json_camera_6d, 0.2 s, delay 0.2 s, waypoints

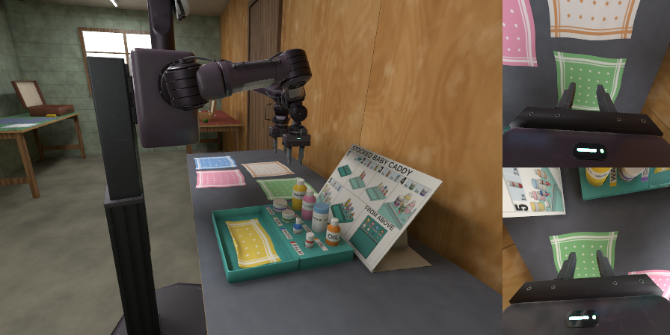R 188 -25 1092, -1 95 31, -98 6 -21, 39. L 147 -85 1275, -1 95 31, 98 -6 21, 40. Base. Camera 493, 1 -95 -32
{"right": {"position": [0.188, -0.025, 1.092], "rotation": [0.218, 0.308, -0.926, -0.976, 0.058, -0.210], "gripper": 0.039}, "left": {"position": [0.147, -0.085, 1.275], "rotation": [-0.217, -0.310, 0.926, 0.976, -0.055, 0.210], "gripper": 0.040}, "base": [0.000, 0.000, 0.000]}

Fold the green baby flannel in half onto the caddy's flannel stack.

{"right": {"position": [0.187, -0.025, 1.089], "rotation": [0.218, 0.313, -0.925, -0.976, 0.067, -0.207], "gripper": 0.039}, "left": {"position": [0.146, -0.086, 1.273], "rotation": [-0.218, -0.315, 0.924, 0.976, -0.061, 0.210], "gripper": 0.040}, "base": [0.021, 0.013, 0.000]}
